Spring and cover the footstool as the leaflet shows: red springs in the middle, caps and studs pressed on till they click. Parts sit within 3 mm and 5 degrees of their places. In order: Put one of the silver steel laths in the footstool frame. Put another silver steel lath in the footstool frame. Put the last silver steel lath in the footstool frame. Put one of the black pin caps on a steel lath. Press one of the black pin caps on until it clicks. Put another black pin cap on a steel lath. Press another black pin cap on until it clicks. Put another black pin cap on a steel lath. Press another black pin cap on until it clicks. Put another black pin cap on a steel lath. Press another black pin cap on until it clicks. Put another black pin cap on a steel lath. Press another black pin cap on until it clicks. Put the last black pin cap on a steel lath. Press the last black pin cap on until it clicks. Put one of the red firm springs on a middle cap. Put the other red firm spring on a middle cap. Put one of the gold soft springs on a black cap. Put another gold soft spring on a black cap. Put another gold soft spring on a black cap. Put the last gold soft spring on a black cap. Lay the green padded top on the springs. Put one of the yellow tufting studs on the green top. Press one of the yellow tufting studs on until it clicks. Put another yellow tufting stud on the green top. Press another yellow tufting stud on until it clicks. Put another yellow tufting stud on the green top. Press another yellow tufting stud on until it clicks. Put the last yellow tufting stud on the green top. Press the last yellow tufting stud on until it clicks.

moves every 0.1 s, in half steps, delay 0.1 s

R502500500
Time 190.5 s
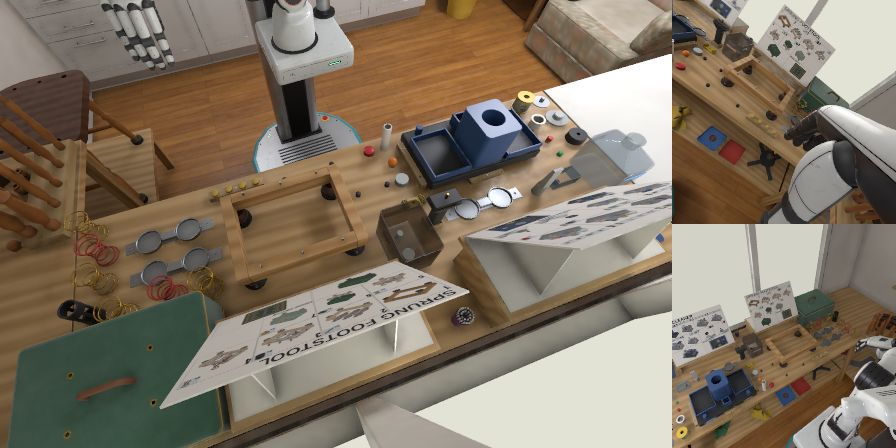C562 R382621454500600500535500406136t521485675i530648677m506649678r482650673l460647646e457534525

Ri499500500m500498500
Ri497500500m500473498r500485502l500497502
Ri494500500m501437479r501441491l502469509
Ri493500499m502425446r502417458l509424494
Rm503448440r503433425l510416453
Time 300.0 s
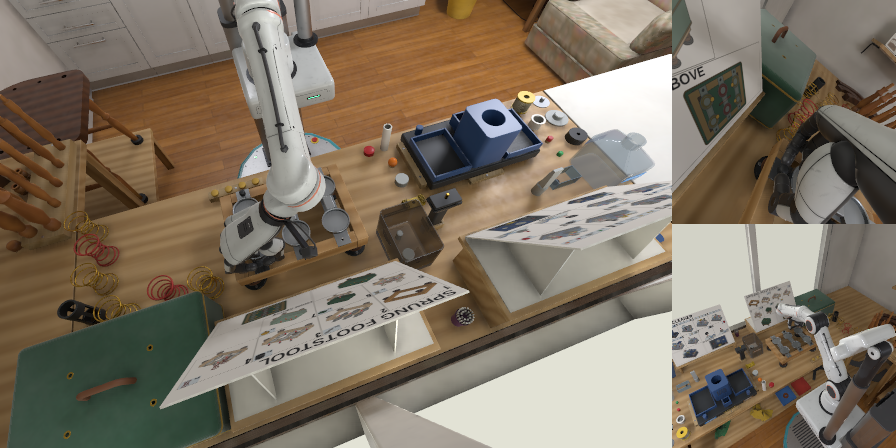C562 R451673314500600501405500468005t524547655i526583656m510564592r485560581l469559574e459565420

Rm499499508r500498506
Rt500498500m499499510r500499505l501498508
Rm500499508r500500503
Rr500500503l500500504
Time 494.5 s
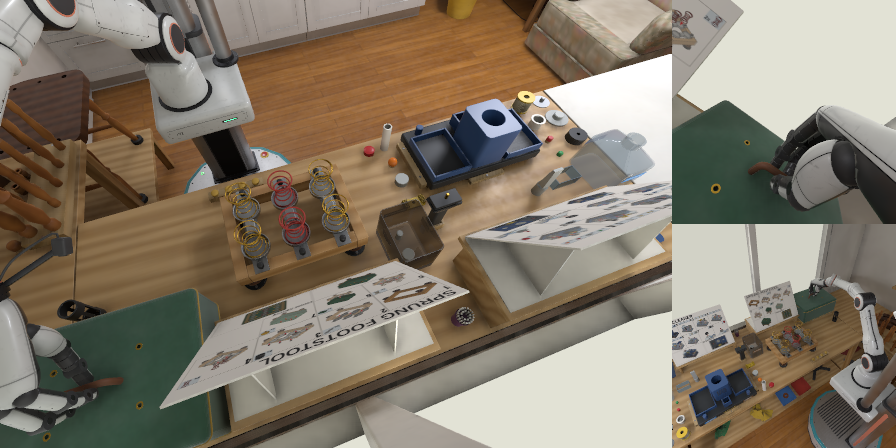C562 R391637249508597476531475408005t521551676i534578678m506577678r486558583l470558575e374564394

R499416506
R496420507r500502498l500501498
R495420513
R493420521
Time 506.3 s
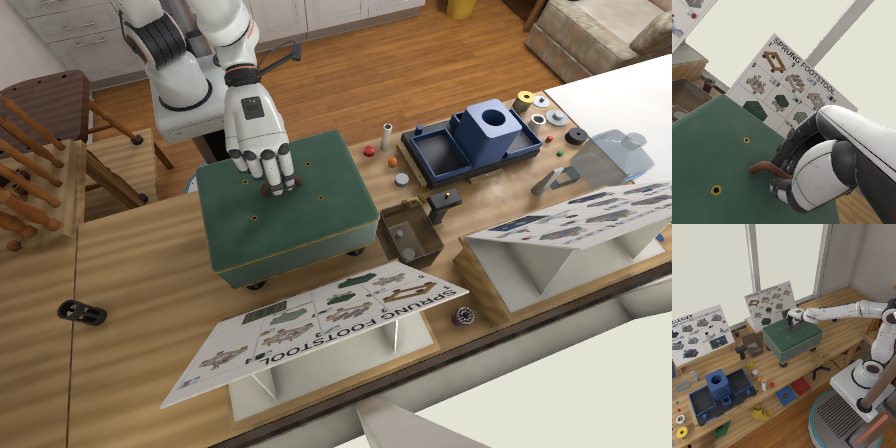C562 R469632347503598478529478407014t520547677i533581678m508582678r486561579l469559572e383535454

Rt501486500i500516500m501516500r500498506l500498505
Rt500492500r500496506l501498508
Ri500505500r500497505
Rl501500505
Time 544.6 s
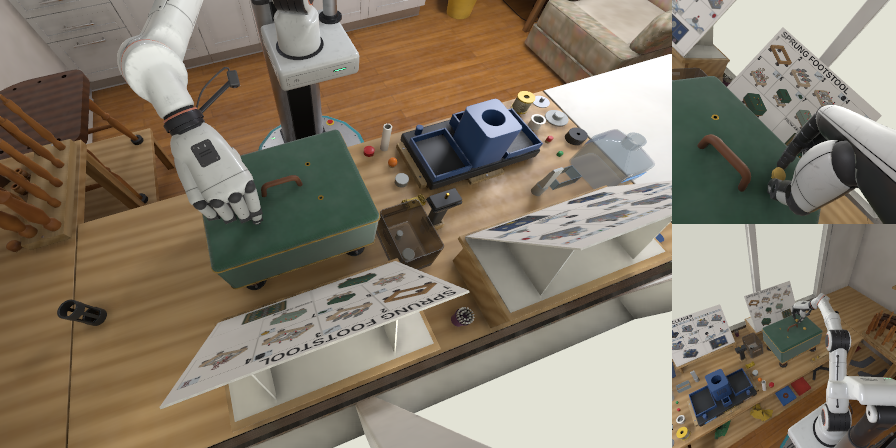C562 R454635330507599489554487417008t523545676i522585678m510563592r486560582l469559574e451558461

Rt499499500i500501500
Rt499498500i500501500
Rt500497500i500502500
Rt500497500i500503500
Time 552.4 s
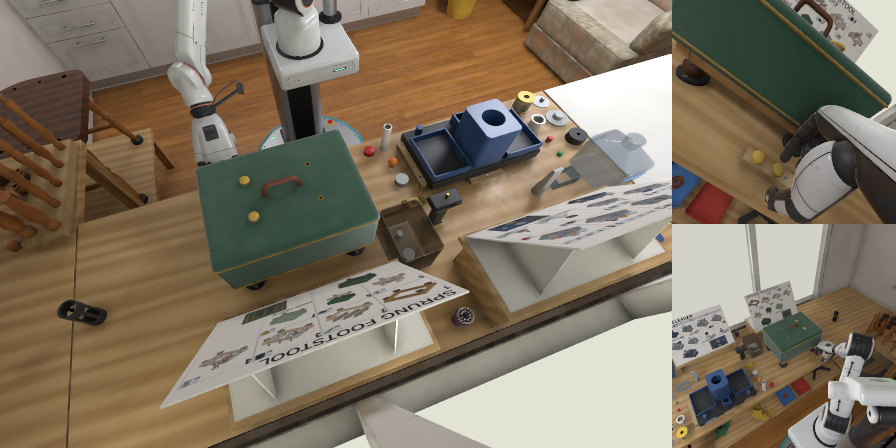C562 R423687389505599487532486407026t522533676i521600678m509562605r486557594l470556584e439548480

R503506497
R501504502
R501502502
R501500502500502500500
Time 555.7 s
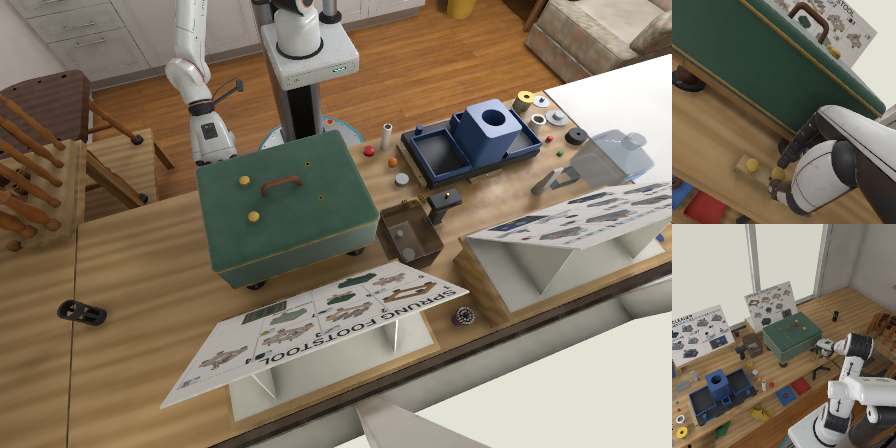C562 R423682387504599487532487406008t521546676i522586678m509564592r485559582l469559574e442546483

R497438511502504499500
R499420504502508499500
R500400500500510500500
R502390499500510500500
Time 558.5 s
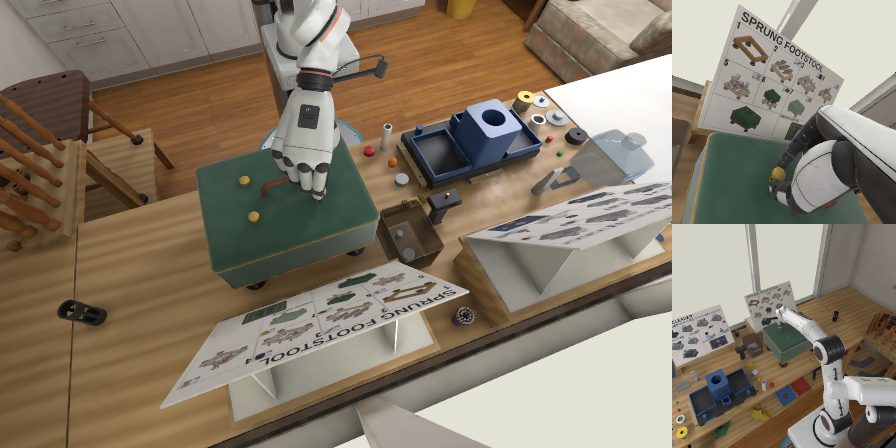C562 R490632342498599488481488403008t521546676i522586678m509564592r485560582l469559574e473544480

hold
hold
R497500503
R495500504
hold
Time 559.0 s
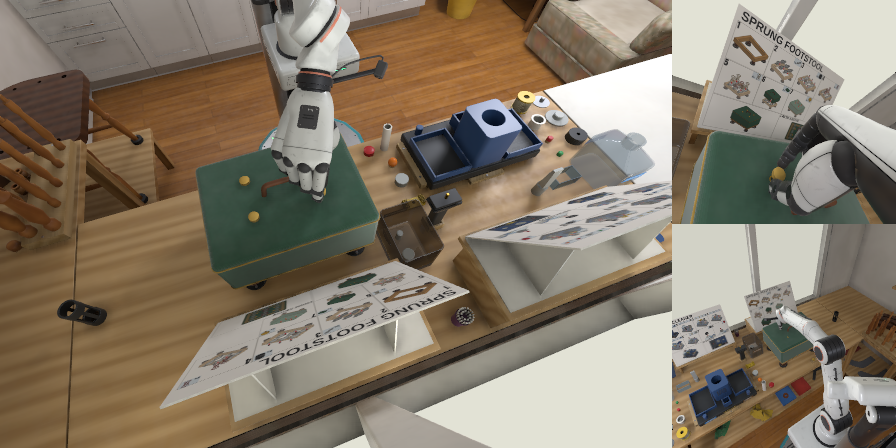C562 R489633342498599488481487403008t521546676i522586678m509564592r485560582l469559574e473544480

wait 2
R500500500
R500502500
R500504500
R500504500
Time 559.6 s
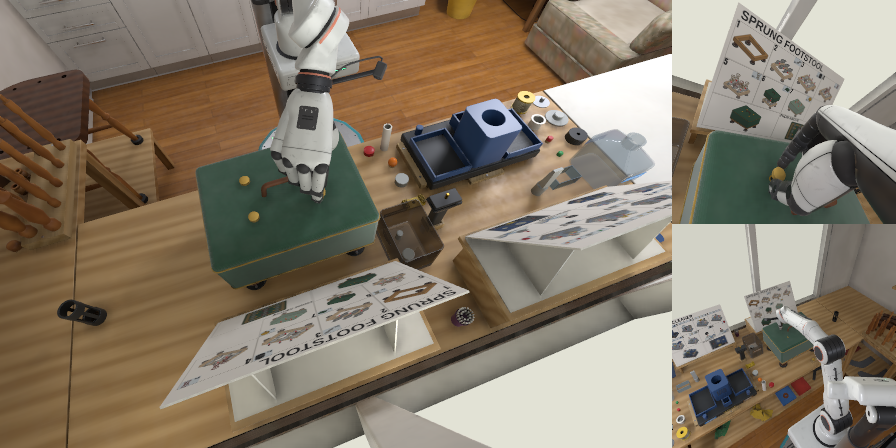C562 R489633342498599488481487403008t521546676i522586678m509564592r485560582l469559574e473544480

R501504502
R499504502t502505499r500501499
R499504502
hold
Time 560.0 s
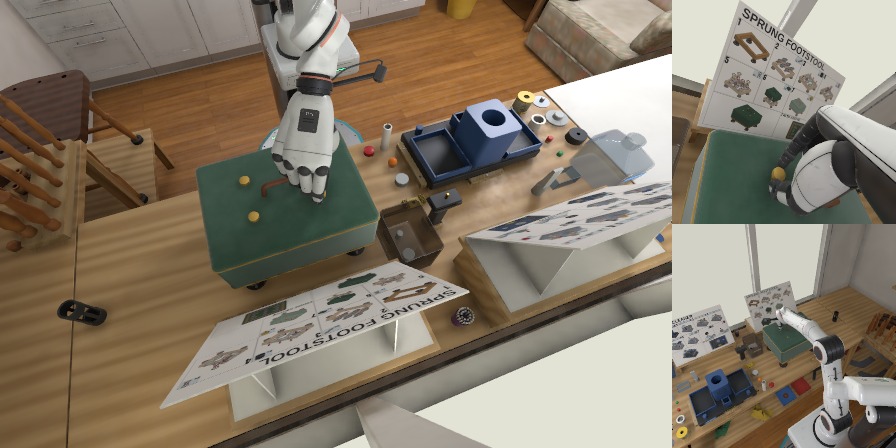C562 R489634342498599488481487403008t522546676i522586678m509564592r485560582l469559574e473544480

R499500502
hold
hold
hold
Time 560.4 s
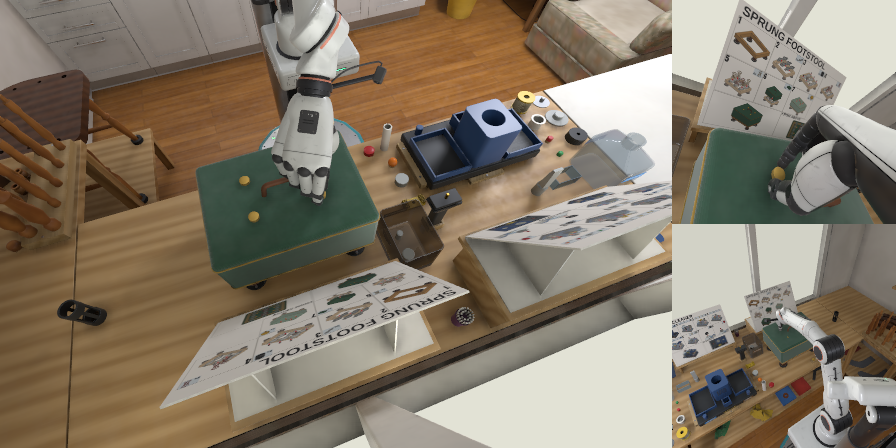C562 R489635342498599488481488403008t523546676i522586678m509564592r486560581l469559574e473544480

hold
Rt500506499
R501496502
hold
hold
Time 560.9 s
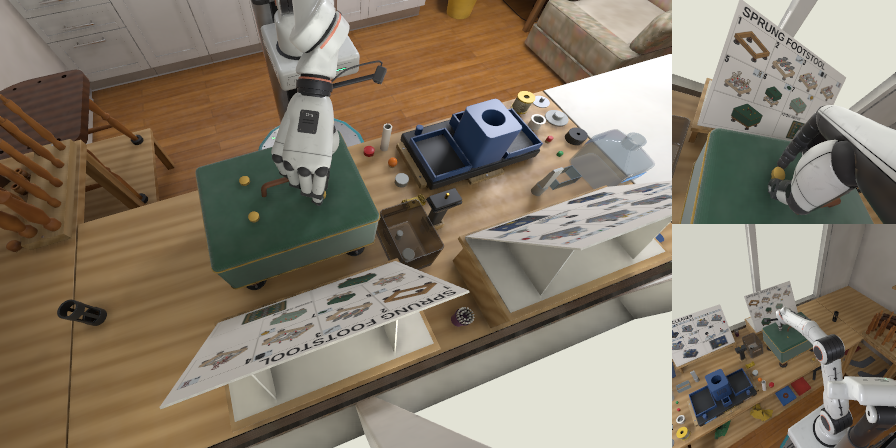C562 R489635342498599488481487403008t523546677i522586678m509564592r486560581l469559574e473544480

hold
Rt500503499i501497499
Rt501500500i500499500
Rt500499500i500501500
Rt500498500i499502500
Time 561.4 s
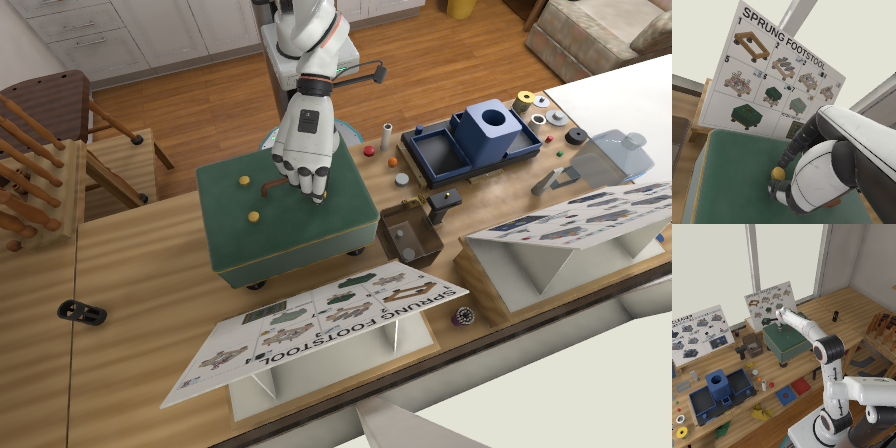C562 R489635342498599488481487403009t522545677i522586678m509564592r486560581l469559574e473544480

Rt500498500i500502500
Rt500497500i500503500
Rt499492500i499508500m500500503r500499502l500499502
Rt499490500i499511500m500502505r500500505l499500505
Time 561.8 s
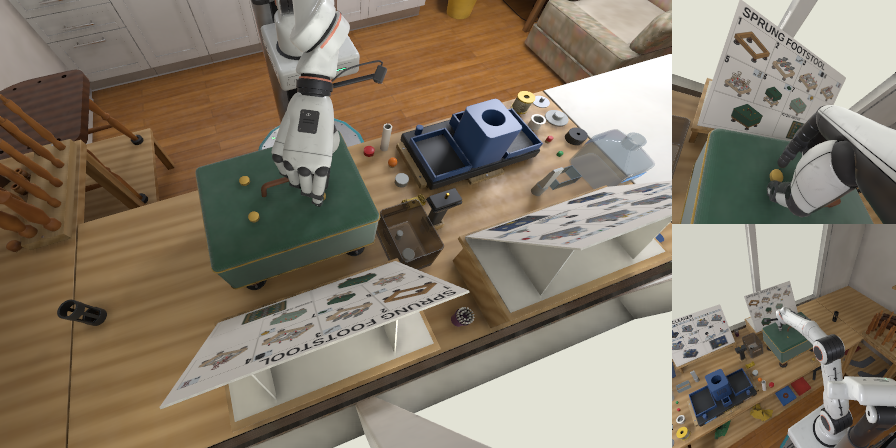C562 R489635342498599488481487403014t522542677i522590678m509564592r486560581l469559574e473544480

Rm500498509r500499506l501498507
Rm500499506l501499504
Rm499500503r500500503l500500502
Rm499500503r500500503l500500502
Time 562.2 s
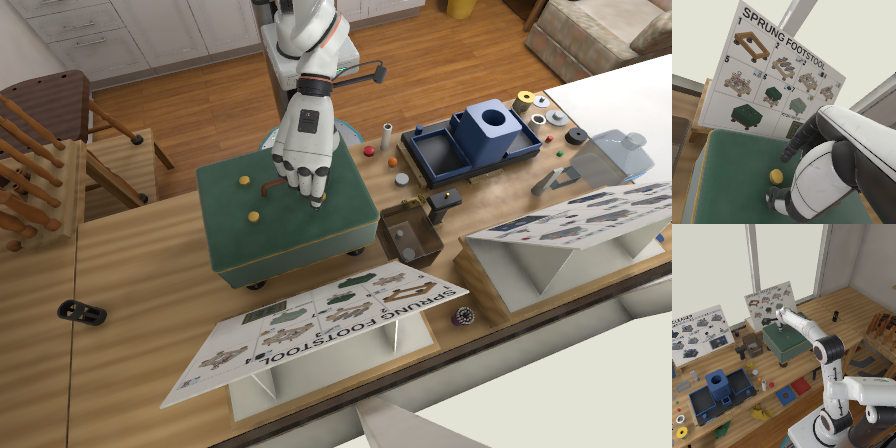C562 R489635342498599488481487403027t521533677i521600678m509563601r486559588l469557580e473544480

Rt500499500m500500503
Rr500500503l501500502
Rm500500502r500499502l501499502
Rt500499500m500499502r500499502
R501492502
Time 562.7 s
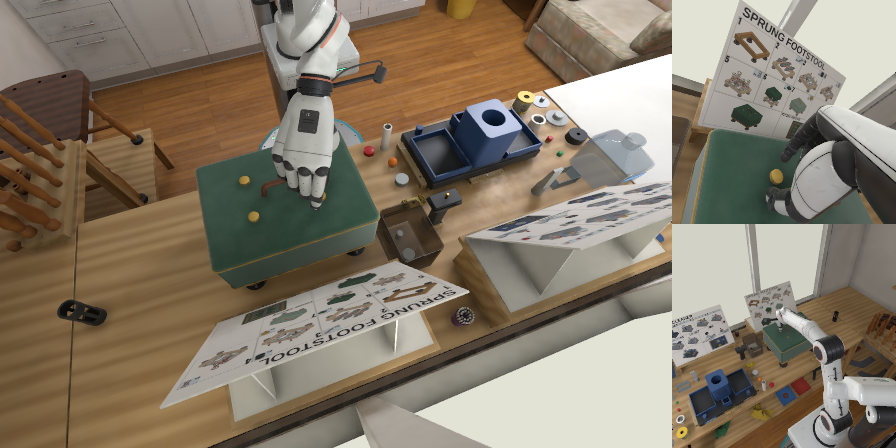C562 R489635342498599488481487403027t521533677i521601678m509562604r486559592l469556584e473544480

R501478502m500500501r500499501l501499501
R498474494502500499500r500499501
R495482483506500498500t500501500
R492492473510500499500
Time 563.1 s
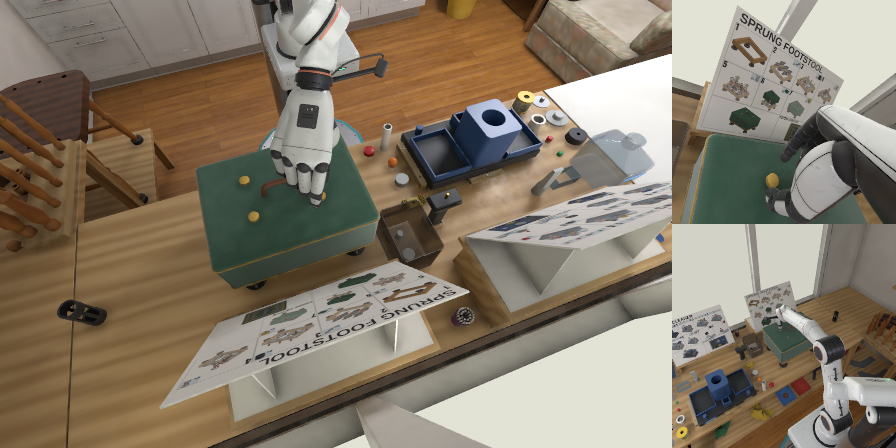C562 R489631341498599489481489403028t521532677i521601678m509562605r486557593l470555585e473544480

R491496471510500499500
R491498471510500497500
R491498471510500497500
R494498479508500498500
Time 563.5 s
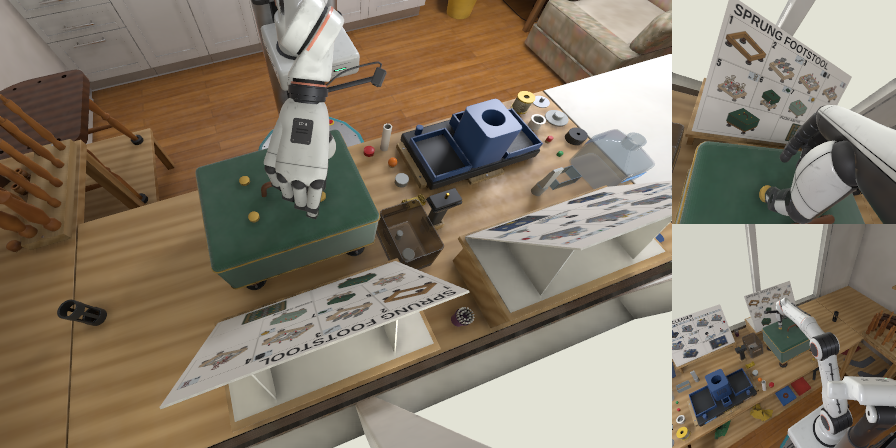C562 R488631335499600497480497402027t521533677i521601678m509562605r486557594l470555585e474549471

R498498492
hold
hold
hold
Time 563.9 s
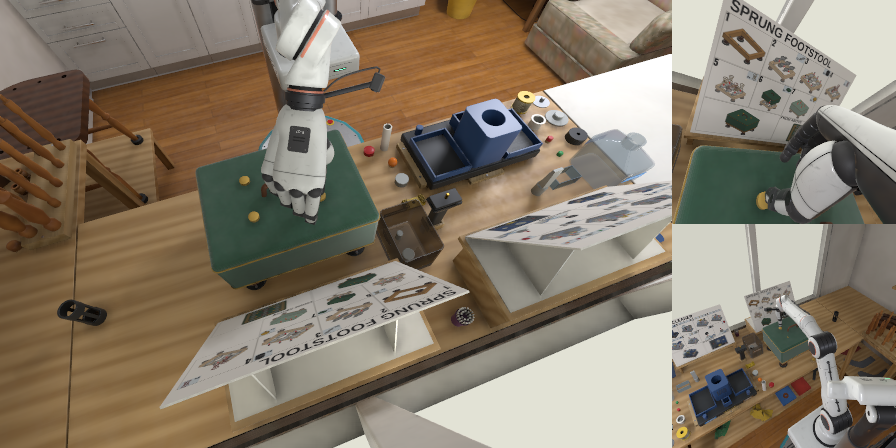C562 R488631333500600500480500402027t521533677i521601678m509562605r486557594l470555585e474552467

R499500502
R499508502
R499516504
R499522504
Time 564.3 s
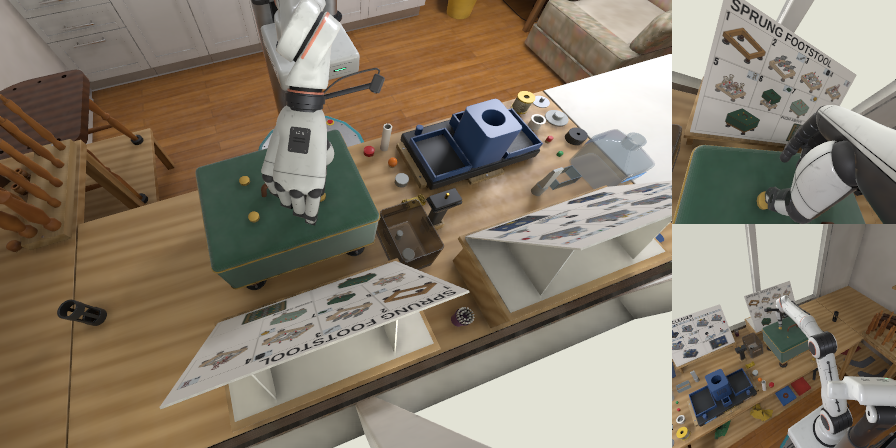C562 R487632333500600500480500402027t521533677i521601678m509562605r486557594l470555585e474552467

R499520502
R499524502t500499500
R497524503
R497524503
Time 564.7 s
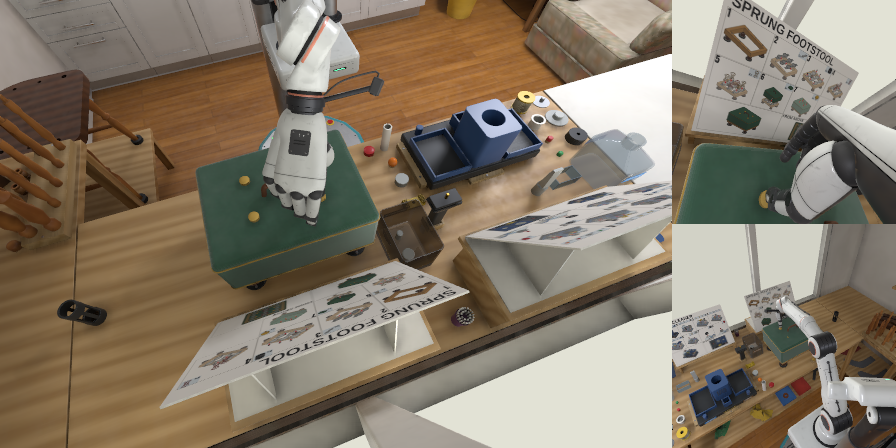C562 R488633333501600500481500402026t521534676i521601678m509562605r486557594l470555585e474552467

hold
Rt500498501
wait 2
R499490502t501498502
R495476506t500499501i500499500
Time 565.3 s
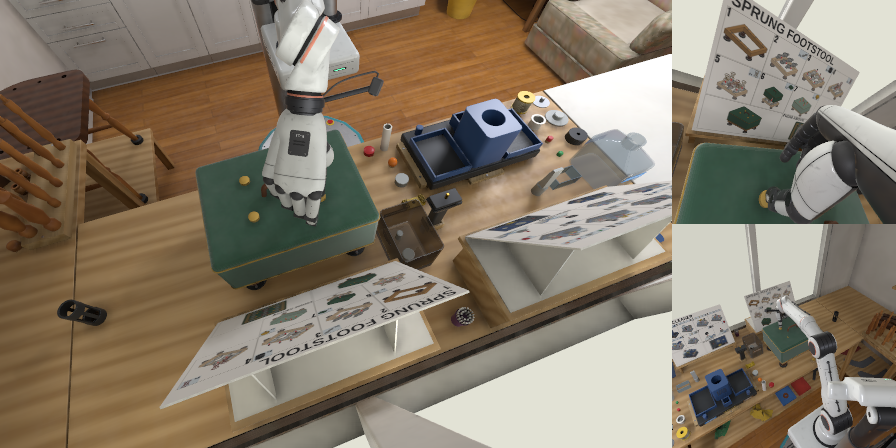C562 R488633333501600501481501402026t521534676i521601678m509562605r486557594l470555585e474552467

R484454517494496502500t500503499i500495499m500500499r500500499l500500499
R469442536496492501500t500502499i500499500m500500501r500500501l500501500
R448446557496488501500l500501500
R432464574498488501500r500500501
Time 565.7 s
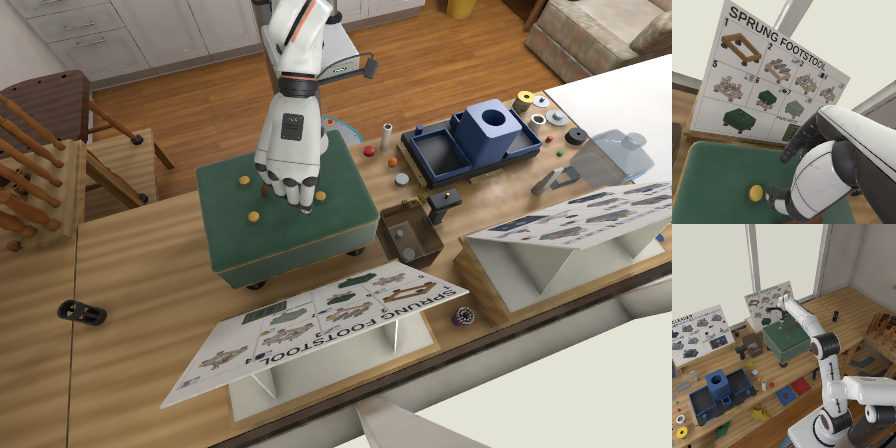C562 R485627335500600499482499402024t522535676i522598678m509562605r486557593l470555584e472548472

R426480582498488499500
R425488585498488499500l500499500
R425496585498488501500
R423498585500488500500
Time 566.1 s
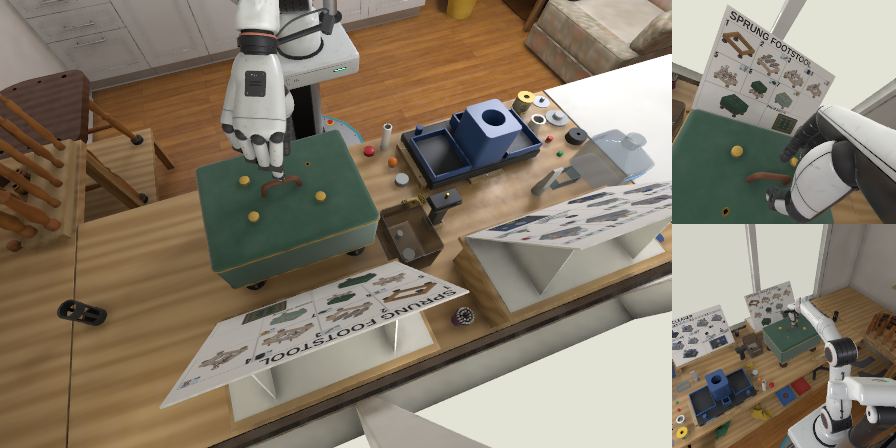C562 R469620353500600495493495400025t521534676i522600678m509562606r486557594l470556585e466539491

R424502583500488500500l501500500
R424506583500488500500
R426518580500488500500
R428532580500488500500
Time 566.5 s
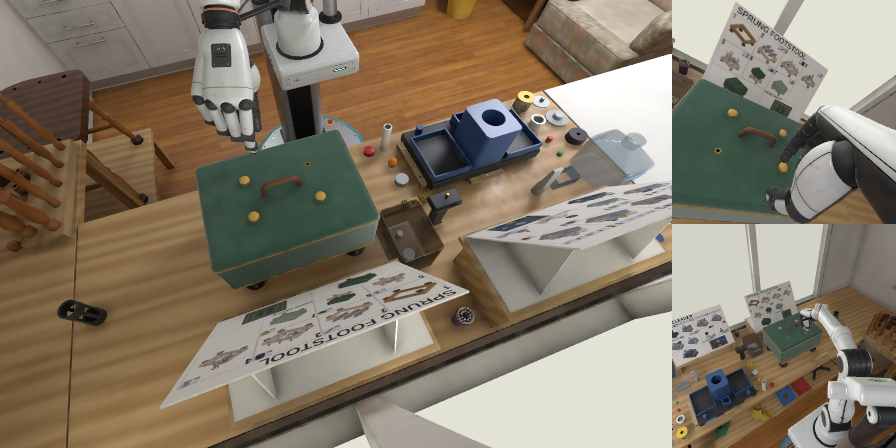C562 R452621371500600493502493400025t521534676i522600678m509562606r486557594l470555585e464535508

R436550571500488500500
R443568563500488500500
R453586547500488500500
R467598535500488500500
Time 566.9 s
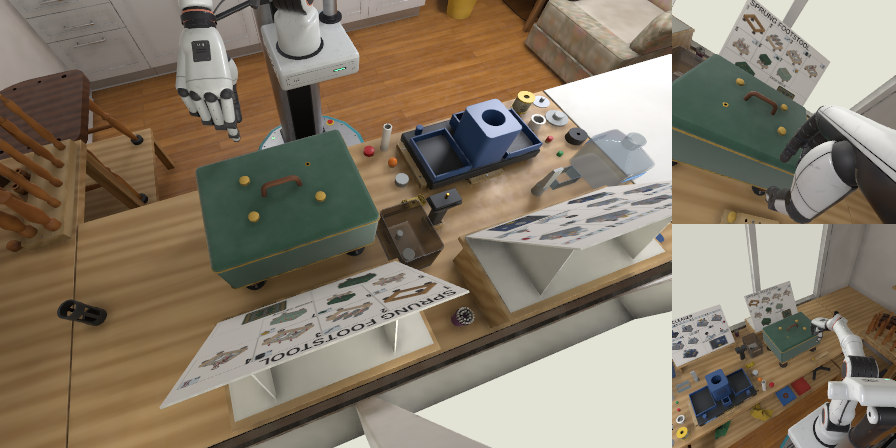C562 R439629385500600491510491401025t521534676i522600678m509562606r486557594l470555585e464534515

R480606523500488500500
R487608514498488501500
R494612508498488499500
R497610503496488499500
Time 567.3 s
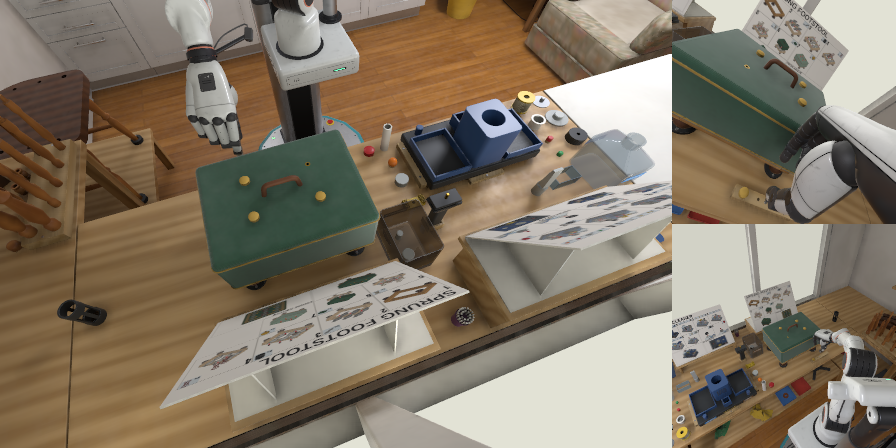C562 R432654392501599490521490403025t521534676i522600678m509562606r486557594l470555585e458536505

R499606502496488501500
R501596502496490501500
R501578502496492501500
R500558500498494501500
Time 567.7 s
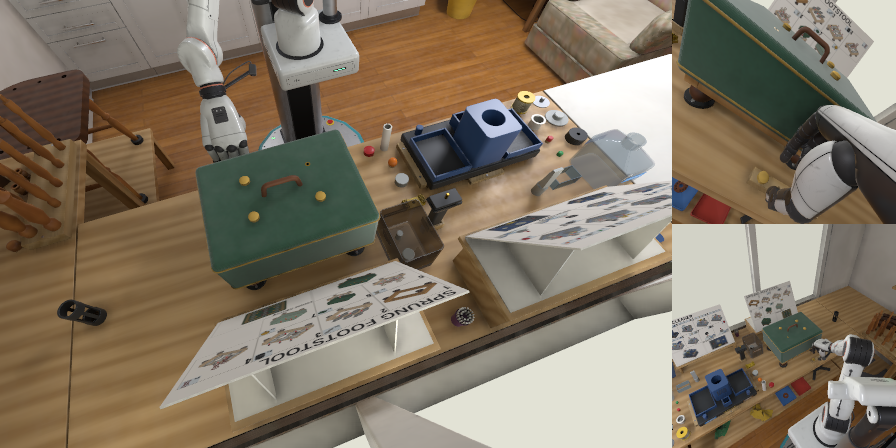C562 R432677392503599488529488405025t521534676i522600678m509562606r486557594l470555585e449541490

R500530500
R500508500498498501500
hold
hold
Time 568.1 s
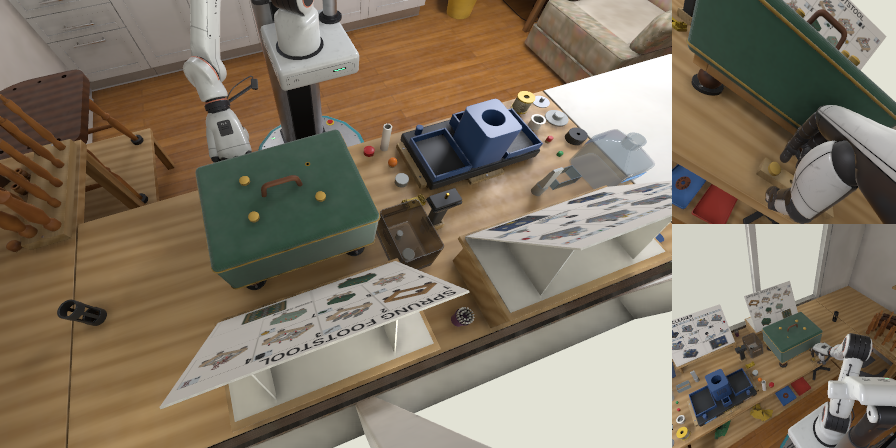C562 R432686392503599487532487406025t521534676i522600678m509562606r486557594l470555585e445545484

hold
hold
R502498501
R504498501
hold
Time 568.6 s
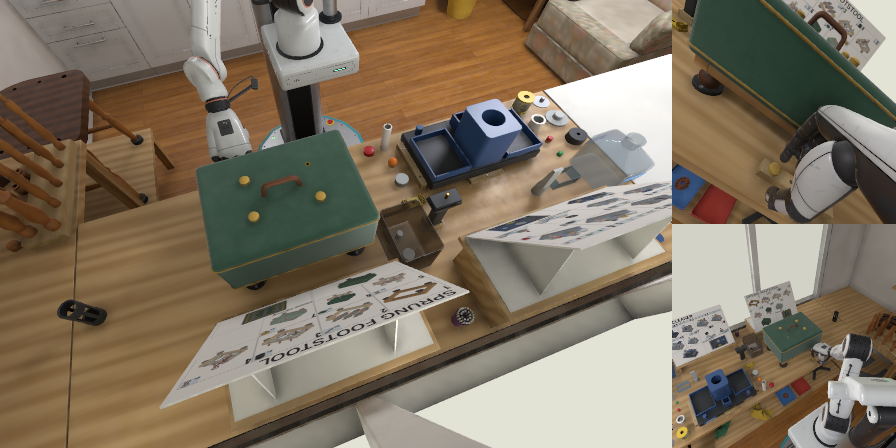C562 R432686392503599487533487406025t521534676i522600678m509562606r486557594l470555585e445544484

hold
hold
R505504496501500498500
R508508491
R507512494501500498500
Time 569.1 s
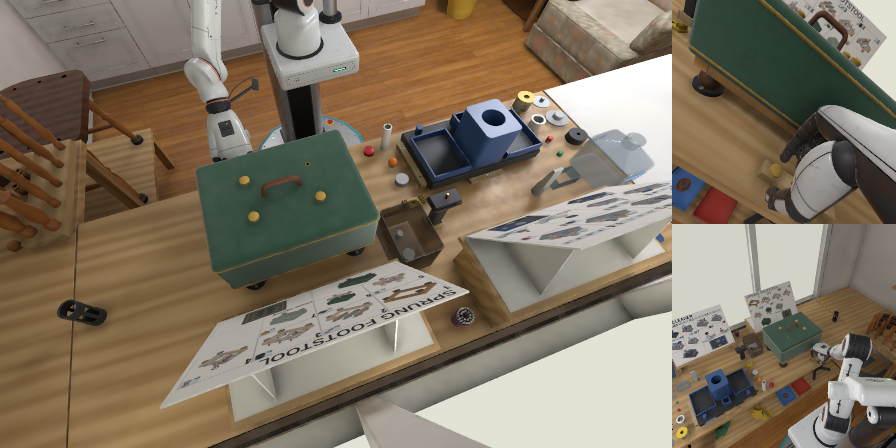C562 R433686391504599488533487406025t521534676i522600678m509562606r486557594l470555585e445545483

R502510499
R501508502
R501504502
hold
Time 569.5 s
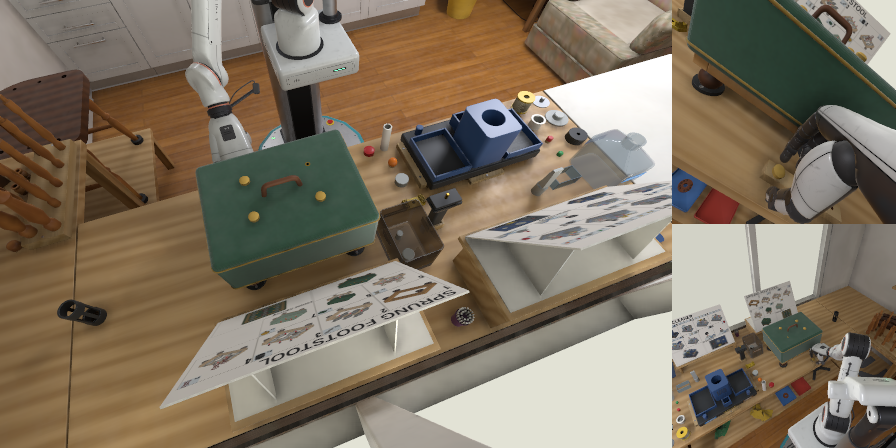C562 R433688391505599488532487406025t521534676i522600678m509562606r486557594l470555585e444546481

R501500502
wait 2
R502500499t500502500i500497500
R501500498t500504500i500495500
R501498498i500495500
